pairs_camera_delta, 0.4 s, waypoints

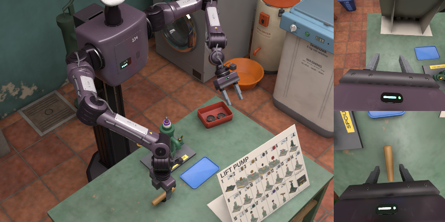R -15 338 1754, 2 70 71, 67 52 -53, 56. L 308 -51 1917, 40 91 7, -84 40 -36, 57. Base. Camera 1547, -3 -70 -71

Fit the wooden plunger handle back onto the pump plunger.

R: position x=+1 y=+23 z=+23 rotation rx=-0.1 ry=+0.0 rz=-0.1 | L: position x=+0 y=+0 z=+0 | base forward=+0 left=+0 turn_left=+0.0
